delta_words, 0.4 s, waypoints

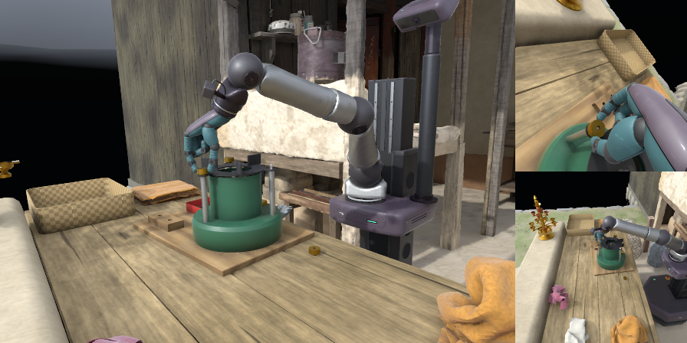R -132 139 805, -1 100 0, -90 0 44, 13, tips 11 28 124, 16 67 125, 7 45 63, -10 43 56, -22 42 51. Base. Camera 347, -1 19 98, 100 4 0

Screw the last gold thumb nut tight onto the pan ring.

R right 14 up 31 near 2 ccw 3 open 6t501495500i499502500m500499505r500498504l500498504 B500500500
